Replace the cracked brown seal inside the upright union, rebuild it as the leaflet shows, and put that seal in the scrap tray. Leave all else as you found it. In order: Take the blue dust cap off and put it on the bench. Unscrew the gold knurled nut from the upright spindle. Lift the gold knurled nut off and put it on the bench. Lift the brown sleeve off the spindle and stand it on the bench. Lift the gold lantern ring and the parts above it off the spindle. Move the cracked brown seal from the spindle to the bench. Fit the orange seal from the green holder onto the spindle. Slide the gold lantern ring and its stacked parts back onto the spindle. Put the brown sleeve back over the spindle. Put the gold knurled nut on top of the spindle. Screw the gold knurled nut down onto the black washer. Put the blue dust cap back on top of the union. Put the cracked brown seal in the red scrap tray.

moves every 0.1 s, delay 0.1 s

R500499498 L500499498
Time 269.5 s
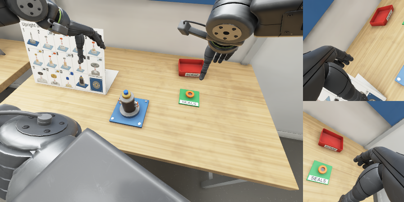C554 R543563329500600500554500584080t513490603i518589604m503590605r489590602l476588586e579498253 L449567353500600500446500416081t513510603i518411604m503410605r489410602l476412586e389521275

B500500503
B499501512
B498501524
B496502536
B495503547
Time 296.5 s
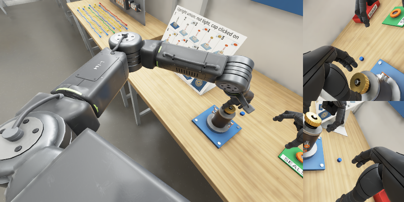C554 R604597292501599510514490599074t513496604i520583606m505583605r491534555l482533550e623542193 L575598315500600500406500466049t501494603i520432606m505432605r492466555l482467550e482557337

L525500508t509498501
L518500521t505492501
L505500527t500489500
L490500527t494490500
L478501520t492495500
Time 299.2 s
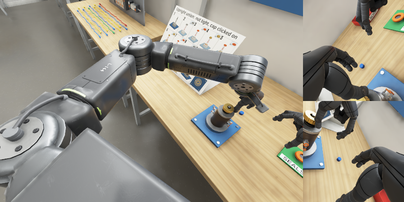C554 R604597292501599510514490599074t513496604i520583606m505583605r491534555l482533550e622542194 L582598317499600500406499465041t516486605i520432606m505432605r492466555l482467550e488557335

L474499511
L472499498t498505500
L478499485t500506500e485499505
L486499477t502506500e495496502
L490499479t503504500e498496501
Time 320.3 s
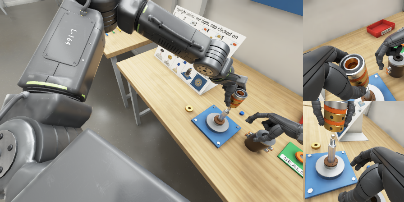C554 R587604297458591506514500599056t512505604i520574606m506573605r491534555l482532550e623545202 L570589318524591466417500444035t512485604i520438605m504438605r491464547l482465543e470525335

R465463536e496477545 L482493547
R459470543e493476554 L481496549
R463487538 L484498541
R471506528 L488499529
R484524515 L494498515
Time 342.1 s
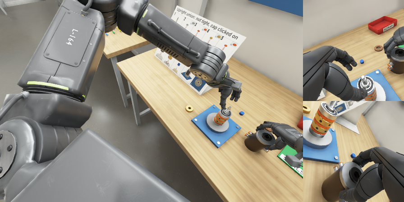C554 R602614293500599511503489599049t513509605i520571605m505571605r491535547l482535543e624552197 L568594319523592469419500441046t513489604i519430605m505430605r492466555l482467550e471525336

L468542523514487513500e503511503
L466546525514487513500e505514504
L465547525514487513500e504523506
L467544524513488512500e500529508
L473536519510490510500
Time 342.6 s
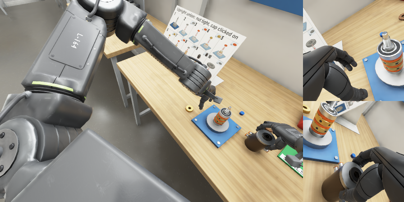C554 R602614293500599511503489599049t513509605i520571605m505571605r491535547l482535543e624552197 L554611329510599489431499427048t513491604i520430605m505431605r492466556l482467551e470530337

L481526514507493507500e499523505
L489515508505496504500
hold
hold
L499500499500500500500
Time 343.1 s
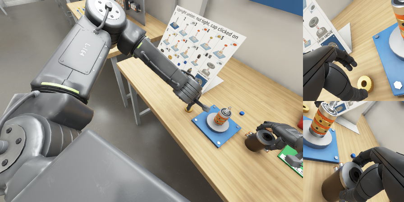C554 R602614293500599511503489599049t513509605i520571605m505571605r491535547l482535543e624552196 L546621335500600500439500421048t513491604i520430605m505431605r492466556l482467551e470538339

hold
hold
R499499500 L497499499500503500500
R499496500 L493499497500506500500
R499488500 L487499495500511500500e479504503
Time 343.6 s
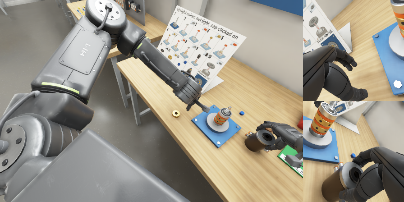C554 R602614293500599511503489599049t513509605i520571605m505571605r491535547l482535543e624552196 L546621335500600500438500421048t513491604i520430605m505431605r492466556l482467551e470538339

R499479500 L482500492500515500500e471509504
R498472500 L477500490500518500500e462513504
R497471499 L474499489500520500500e460513502
R497476499 L474499489500520500500e462509500
R498484499 L477499491500519500500e466508498
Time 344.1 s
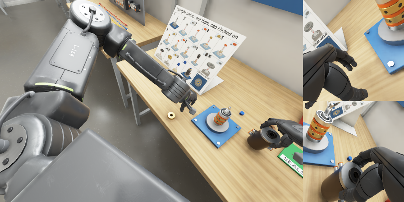C554 R601608293500599511504489599049t513509605i520570605m505571605r491535547l482535543e623550195 L539621332500600500423500436048t513491604i520430605m505431605r492466556l482467551e457541340

L482500493500516500500e472505498
L487500495499511500500e480505498
L492500497499506500500
R499497499
hold
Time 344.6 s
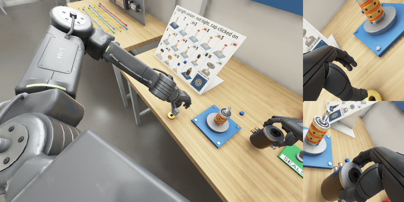C554 R602605293500599511504489599049t514509605i520570605m505571605r491535547l482535543e623549194 L532621329500600500411500454048t513491604i520430605m505431605r492466556l482467551e446544339

hold
hold
R498489499 L497499498500502500500
R498479499 L496499498500505500500
R498462500 L493499497500510499500e490502498
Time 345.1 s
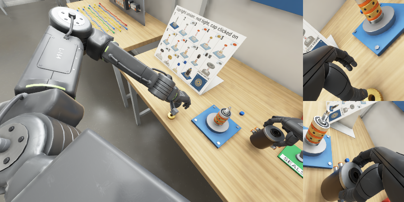C554 R602604293500599511504489599049t514509605i520570605m505571605r491535547l482535543e623549194 L531621329500600500411499455048t513491604i520430605m505431605r492466556l482467551e445544339

R496449501 L491499496501514499500e486506497
R490440505 L489499495501517499500e482507496
R482438511e500476517 L488500495500519500500e482505496
R469445520500502500500e500471533 L487500496500521500500e484502496
R459456528499504499500e499468548 L487500496500521500500e486500497
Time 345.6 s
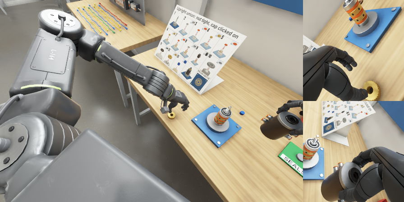C554 R599583295500599511504489599049t514508605i520570605m505571605r491535547l482535543e623543195 L528621328500600500403500476048t513491604i520430605m505431605r492466556l482467551e439545338

R449471534499506499500e496470561 L488500496500520500500e488500496
R445482537499506499500e491473567 L489499496500517499500e490501497
R444491538500505500500e486477569 L492499496500514499500e492502497
R447499535500505500500e482484566 L494499497500510500500e495502499
R461515524e487497549
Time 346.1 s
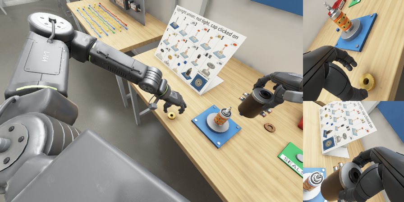C554 R578574310502600509511491599049t514509605i520570605m505571605r491535547l482535543e621531218 L524622326501600500400501502048t513491604i520430605m505431605r492466556l482467551e434546336

R479529512e493509530
R494533502e499516514
R500529498e502516506
R501523497t501540488i497480497r500501500e502513503 L500499497
R499520498e501512504
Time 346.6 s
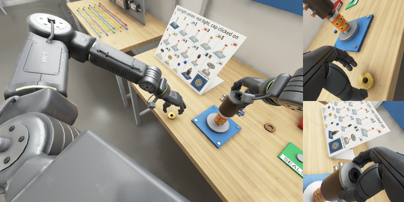C554 R571586315502600509514491599049t514508605i520570605m505571605r491535547l482535543e617533232 L524621326500600500400500505048t513491604i520430605m505431605r492466556l482467551e433546336

R499523498e501514504
R499527498e501516505
R500527498e501515504
R500523498e499514506
R500517498e500510503
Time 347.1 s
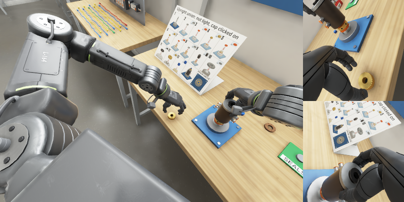C554 R571597315502600509513491599049t513508605i519570605m505571605r491536547l482535543e618539233 L523621326500600500400500505048t513491604i520430605m505431605r492466556l482467551e433546336

R499513498
R499511498
R499513499t501531493i499485498m501486497
R499512499t500511499i499495500m500495499
R500511498t500499500i500501500m500501500
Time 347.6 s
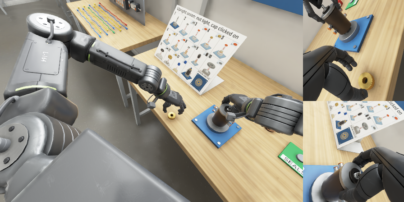C554 R571605315502600509513491599050t513508605i520570605m505571605r491536547l482535543e618544235 L524621326500600500400500505048t513491604i520430605m505431605r492466556l482467551e433546336

R500505498t500499500
R500503498t500499500i500502500m500502500
Rt500499500i500502500m500502500
Rt500495499i500505500m500505500r500499501l500500501
Rt500490499i500511500m500510500r500499504l501498502
